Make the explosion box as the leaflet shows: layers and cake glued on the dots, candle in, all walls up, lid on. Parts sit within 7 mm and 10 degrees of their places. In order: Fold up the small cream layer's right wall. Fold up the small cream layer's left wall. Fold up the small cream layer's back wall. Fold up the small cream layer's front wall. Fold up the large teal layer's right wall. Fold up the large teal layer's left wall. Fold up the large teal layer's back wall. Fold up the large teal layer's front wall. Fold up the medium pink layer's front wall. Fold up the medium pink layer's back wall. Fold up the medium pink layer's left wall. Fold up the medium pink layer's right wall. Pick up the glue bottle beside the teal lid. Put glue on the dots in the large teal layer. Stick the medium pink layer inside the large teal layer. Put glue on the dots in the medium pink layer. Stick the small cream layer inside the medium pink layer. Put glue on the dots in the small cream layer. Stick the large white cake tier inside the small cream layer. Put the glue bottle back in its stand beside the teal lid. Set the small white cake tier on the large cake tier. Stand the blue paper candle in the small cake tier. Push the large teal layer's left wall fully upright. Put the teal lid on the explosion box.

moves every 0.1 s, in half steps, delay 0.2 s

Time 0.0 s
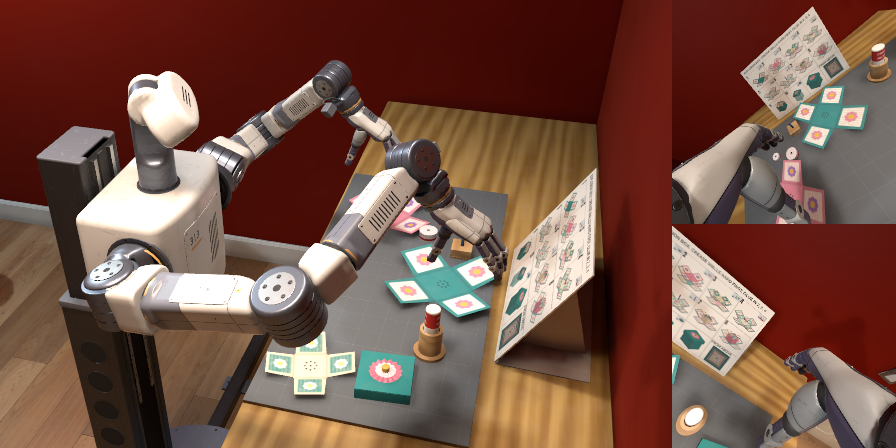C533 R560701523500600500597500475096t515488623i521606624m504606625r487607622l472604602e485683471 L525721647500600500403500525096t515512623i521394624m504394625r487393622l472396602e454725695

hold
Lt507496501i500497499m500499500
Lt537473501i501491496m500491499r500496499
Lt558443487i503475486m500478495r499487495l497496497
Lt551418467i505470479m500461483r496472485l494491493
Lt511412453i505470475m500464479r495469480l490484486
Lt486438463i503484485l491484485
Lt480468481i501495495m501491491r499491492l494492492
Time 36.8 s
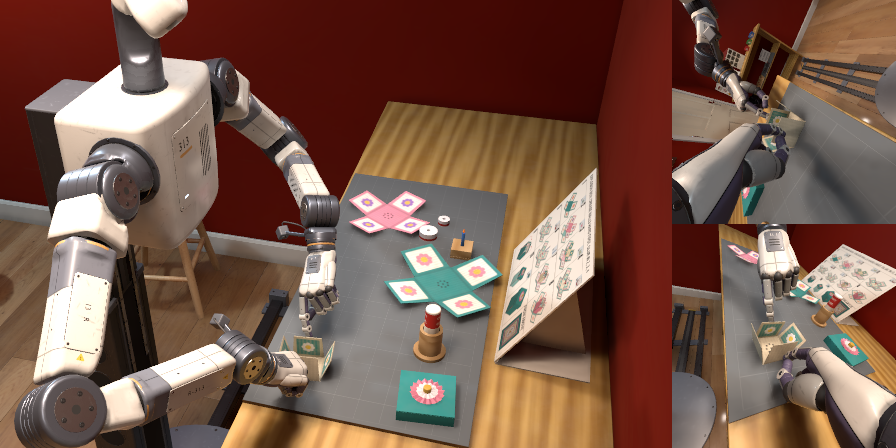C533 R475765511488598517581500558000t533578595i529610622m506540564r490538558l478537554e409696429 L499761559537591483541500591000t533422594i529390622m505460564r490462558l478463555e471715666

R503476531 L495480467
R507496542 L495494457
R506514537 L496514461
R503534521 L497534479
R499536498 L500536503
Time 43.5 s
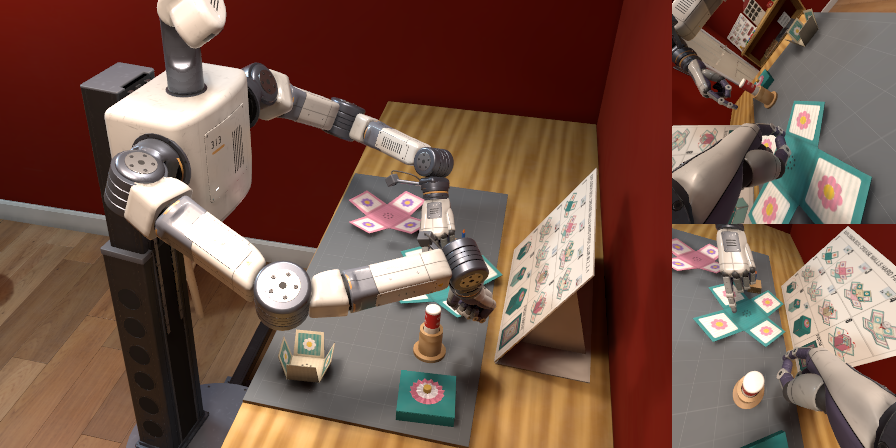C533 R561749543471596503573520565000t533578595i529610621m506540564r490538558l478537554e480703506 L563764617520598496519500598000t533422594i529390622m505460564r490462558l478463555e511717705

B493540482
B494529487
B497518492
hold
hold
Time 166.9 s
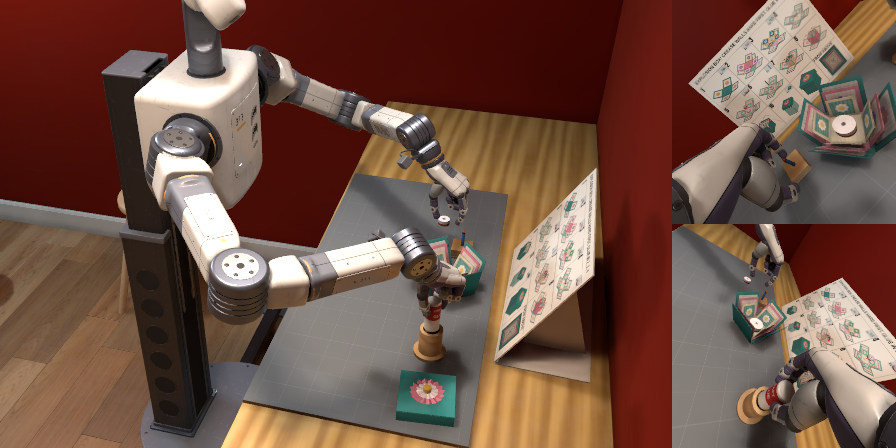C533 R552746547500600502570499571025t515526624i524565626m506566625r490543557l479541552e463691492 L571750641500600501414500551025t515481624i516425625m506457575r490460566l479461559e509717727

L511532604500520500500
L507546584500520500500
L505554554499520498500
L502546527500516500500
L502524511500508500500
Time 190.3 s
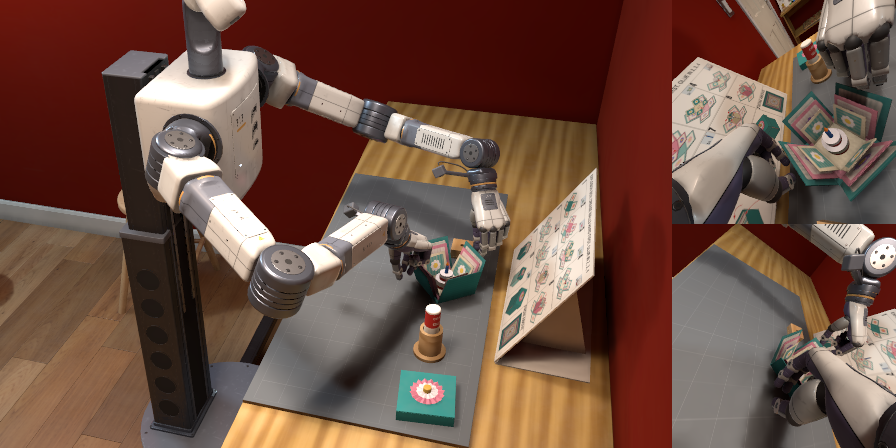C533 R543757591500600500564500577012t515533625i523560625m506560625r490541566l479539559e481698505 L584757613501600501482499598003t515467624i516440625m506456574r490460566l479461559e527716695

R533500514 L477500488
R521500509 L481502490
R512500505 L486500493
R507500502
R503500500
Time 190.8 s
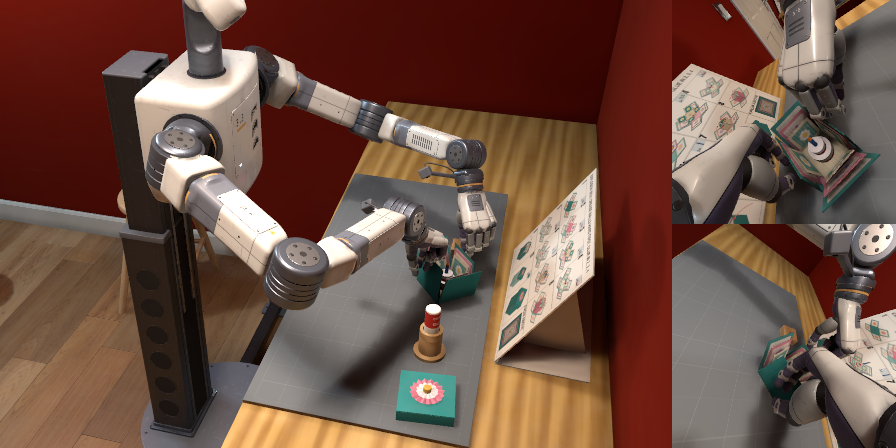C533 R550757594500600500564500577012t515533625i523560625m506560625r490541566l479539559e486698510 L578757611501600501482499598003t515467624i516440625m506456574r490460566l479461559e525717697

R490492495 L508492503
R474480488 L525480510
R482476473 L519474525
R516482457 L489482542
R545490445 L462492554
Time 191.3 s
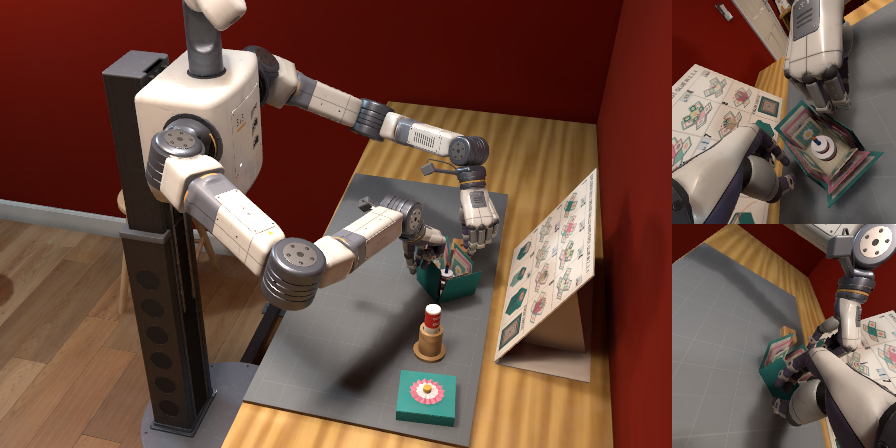C533 R547754591500600500564500577012t515533625i523560625m506560625r490541566l479539559e483696507 L581754613500600501482499598003t515467624i516440625m506456574r490460566l479461559e526716698

R555496444e499488496 L453496559
R556496443e503490500 L453496559
R556496443e507494505 L452496558
R560498453 L450498543
R568502478 L446502520
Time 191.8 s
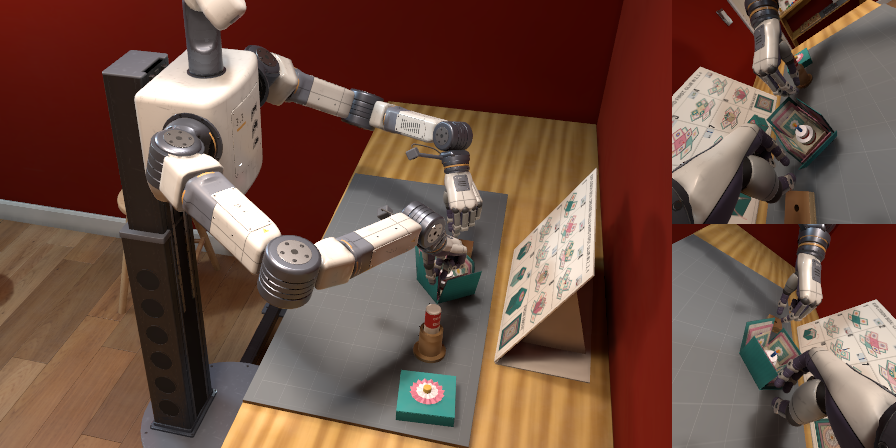C533 R560752577500600500564500577012t515533625i523560625m506560625r490541566l479539559e483694507 L570752628501600501482500598003t515467624i516440625m506456574r490460566l479461559e518716715

R575504498 L443506502
R578506504 L445508498
R559514504 L456514495
R527524506 L479524494
R491526514 L501524483
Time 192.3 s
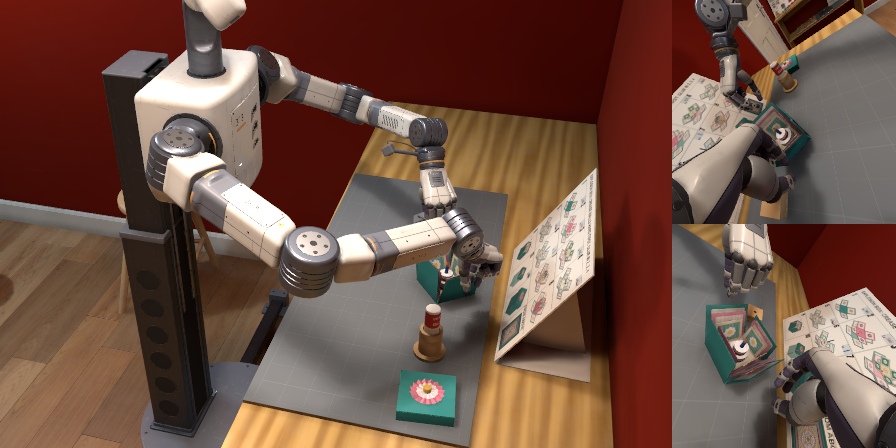C533 R578753575500600500564500577012t515533625i523560625m506560625r490541566l479539559e492696518 L557754630501600501482499598003t515467624i516440625m506456574r490460566l479461559e513716723

R460516521e483498478 L518514469
R454504527 L526504459
R465498530 L524500455
R481500530 L520500462
R490500525 L515500471
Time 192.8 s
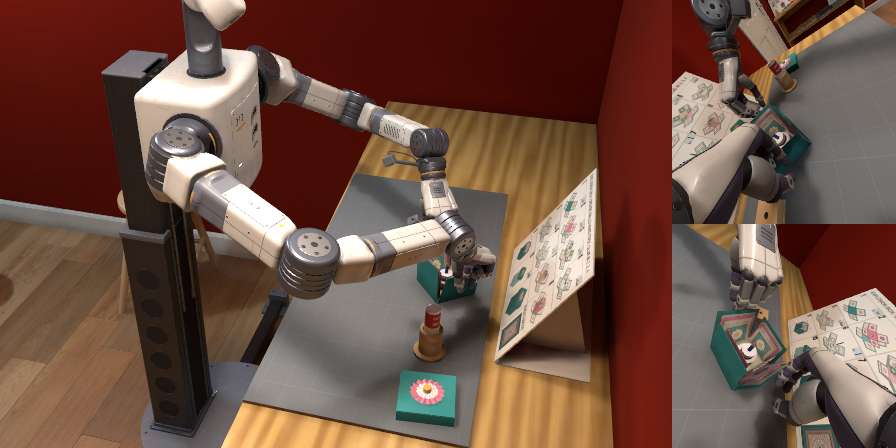C533 R571757580500600500564500577012t515533625i523560625m506560625r490541566l479539559e490697516 L560757622500600501482499598003t515467624i516440625m506456574r490460566l479461559e516719715

R494500518 L510500481
R495500512 L505500488
R495500510500500500500
Ri501503501 L502500496i499494501
R502492496i502504501 L498492504i499492502
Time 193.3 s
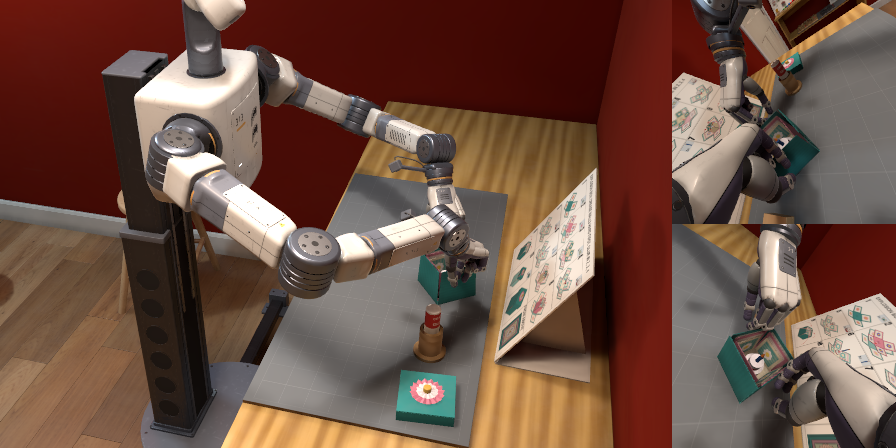C533 R570757584500600500564500577011t515533625i523557625m506560625r490541566l479539559e491697516 L562757618500600501482499598001t515467624i516445624m506456574r490460566l479461559e518720710

R509480479i502505501 L491480521i498490502e497484527
R512476474i502505501 L488476526i498491502
Ri500501500 L492486518i500499500
R502496496i499499500 L497496505i500502500
Li500503499
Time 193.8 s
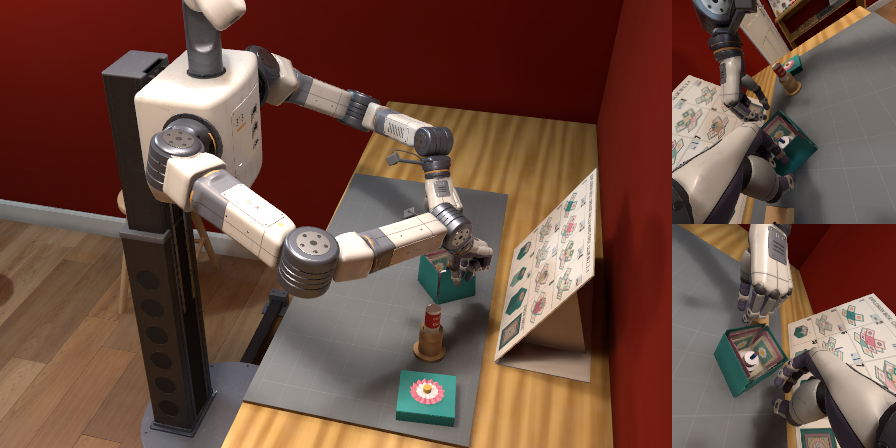C533 R571753580500600500564500577013t515533625i525562626m506560625r490541566l479539559e490695515 L561754622501600501482500598005t515467624i515436626m506456574r490460566l479461559e518717715

Li500502500
R500496500 L500496500
R500478500 L500478500
R499458496t500495500i500506500m500506500 L500462500
R494446481t500493500i500508500m500508500 L500468506
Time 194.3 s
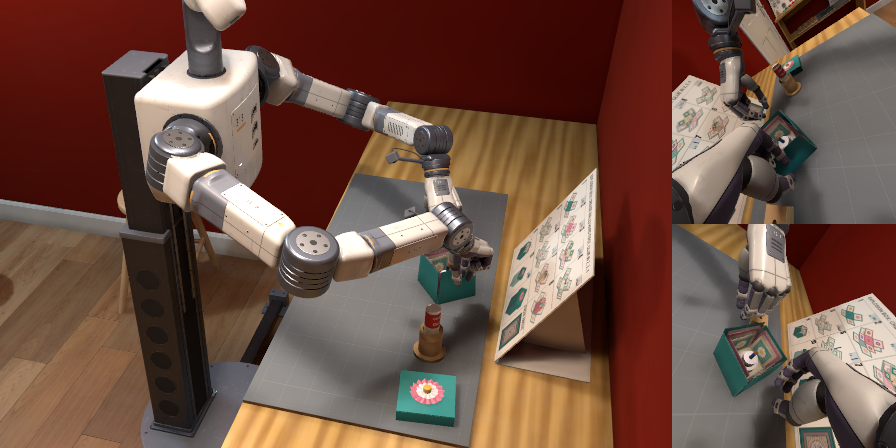C533 R571752580500600500564500577012t515533625i523560626m506560625r490541566l479539559e490695515 L561752622500600501482499598004t515467624i515439626m506456574r490460566l479461559e518717715

R484446461500498500500t500493500 L499484511
R476454433e462476453 L499494517
R468464408500496500500e449478444 L499494517
R465476395e439486442 L499494520
R462484392501496502500e438494447 L499494520
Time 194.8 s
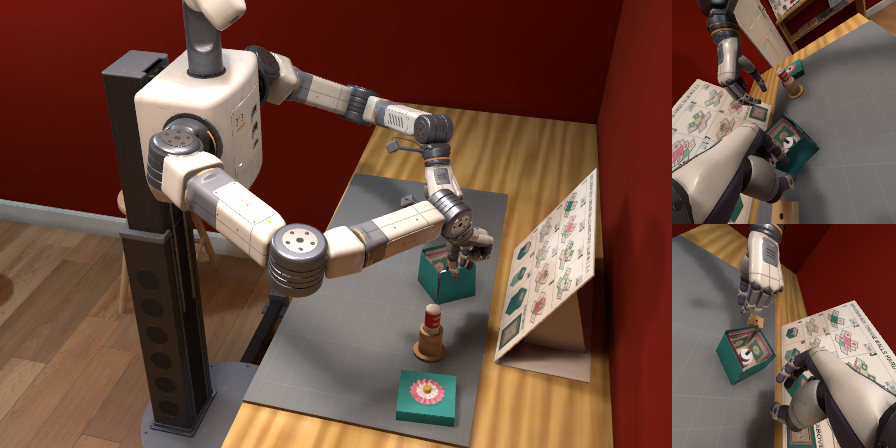C533 R567740567501600500563500578028t515525625i524568626m506568625r490541566l479539559e483689506 L561747625500600501482500598004t515467624i515439626m506456574r490460566l479461559e518714717

R462494392e438496453 L499496520
R462498392500496503500 L501496520
R461504394498496501500 L501496520
R462510392 L500494521
R463520397500498500500 L499494520
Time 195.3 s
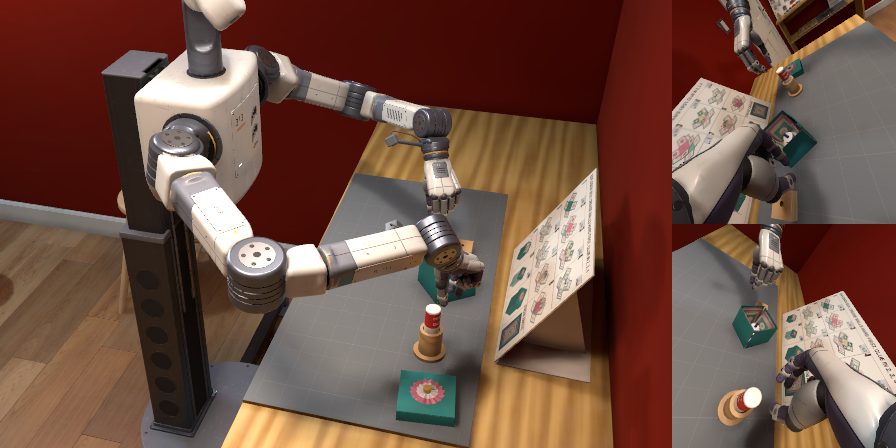C533 R557738540500600500560500580028t515525625i524568626m506568625r490541566l479539559e467688494 L561746630501600501482500598004t515467624i515439626m506456574r490460566l479461559e516713721

R465532398 L499496520
R467550407500496500500e464512486 L500496518
R472564419e474512491 L500494518
R483570446498496501500 L500496516
R492562472 L501498513
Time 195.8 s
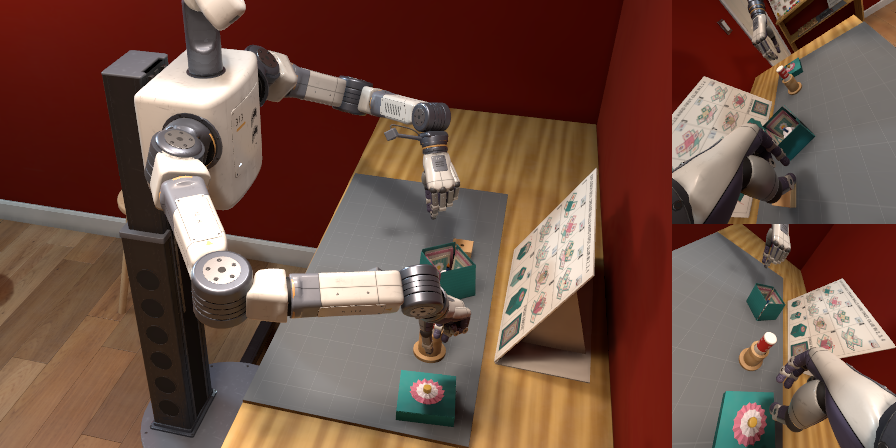C533 R548748515501600500558499581028t515525625i524568626m506568625r490541566l479539559e456691489 L560744635501600501482500598004t515467624i515439626m506456574r490460566l479461559e514711725

R498540491 L501498507
hold
R500500500500500500500 L498500501
hold
L500500500
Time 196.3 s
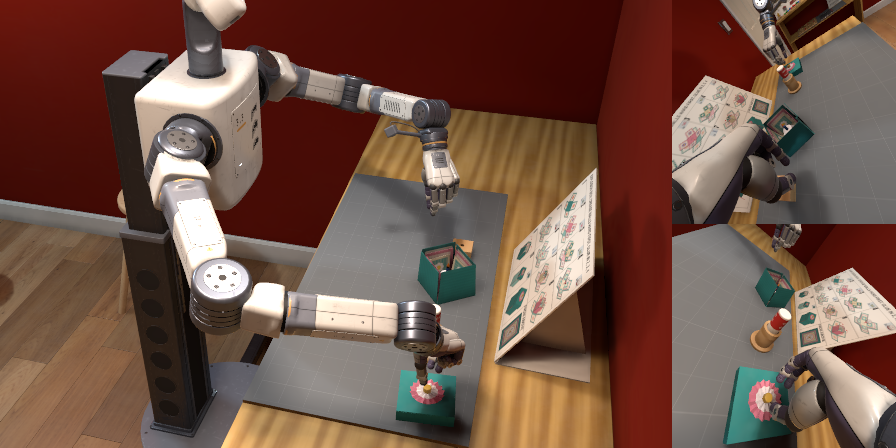C533 R547756511500600500557500582028t515525625i524568626m506568625r490541566l479539559e456694490 L560744637500600501482499598004t515467624i515439626m506456574r490460566l479461559e513711726

R501506502
R501518502500498500500
R500530500
R498538501
R498536501t500507500i500494500m500495500
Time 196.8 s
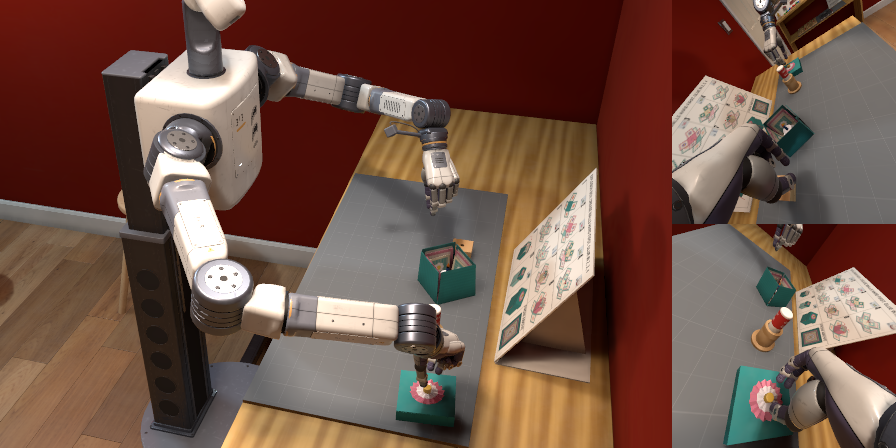C533 R547759511500600500557500582028t515525625i524568626m506568625r490541566l479539559e457696490 L560744637500600501482499598004t515467624i515439626m506456574r490460566l479461559e513711726

R500526500
R500516500i500494500
Rt500505500i500494500m500495500
R500502500t500505500i500494500
Rt500505500i500494500m500495500
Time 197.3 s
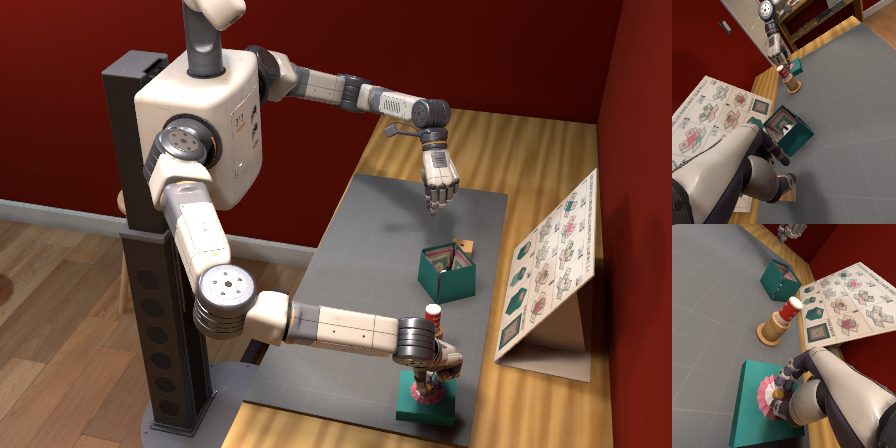C533 R547765511500600500557500582015t515532625i524561626m506562625r490541566l479539559e457698491 L560744637500600501482499598004t515467624i515439626m506456574r490460566l479461559e513711726

Rt500501500i500495500m500495500
Ri500499499m500495500
Rt500506498i499496498m500499499
Rt501511497i499495498m500499498r500500498l500500498
R500494500t501510497i499496499m500500499r500500497
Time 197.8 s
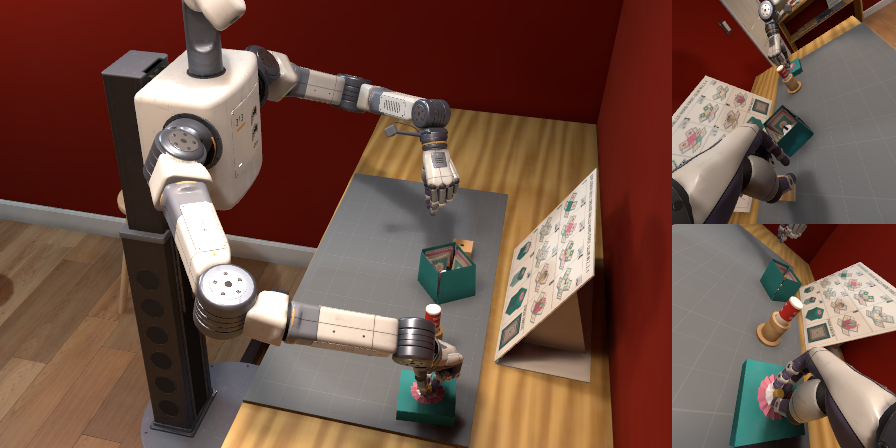C533 R547765512500600500557500582009t515533625i524557626m506557626r490541566l479539559e457698491 L560744637500600501482499598004t515467624i515439626m506456574r490460566l479461559e513711726

R500482500m500498499l501500497
R500466500t501507498i499495499r500500497
R500452500m500496498r500500497l501501498
R501436502500496500500
R501426507500490500500t501507498i499494498r500500497l500501498e505468493
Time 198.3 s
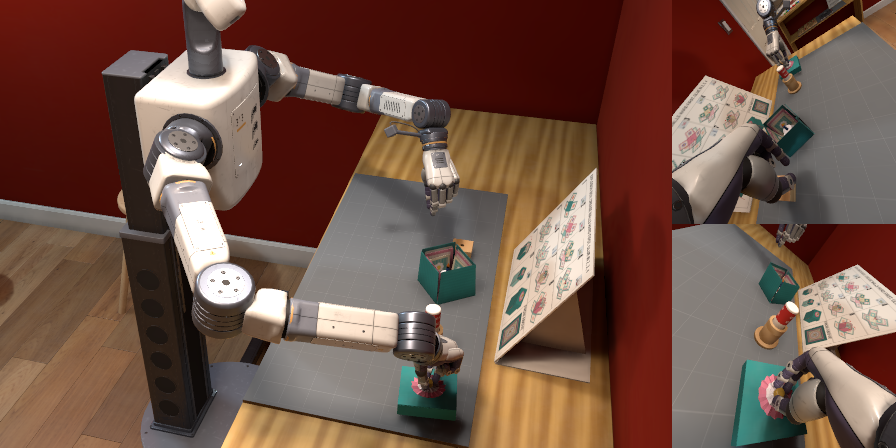C533 R547759512500600500557500582008t515536624i524558626m507559625r490541562l479539556e456696490 L560744637500600501482499598004t515467624i515439626m506456574r490460566l479461559e513711726

R506412522500486500500t501508498r500501498e513464497
R509406535501486502500r500501498l500501498e517466501
R513406555501486502500e524472506
R516420571500488500500r500501498e532474509
R519434586500488500500t502509497l500501499e539476514
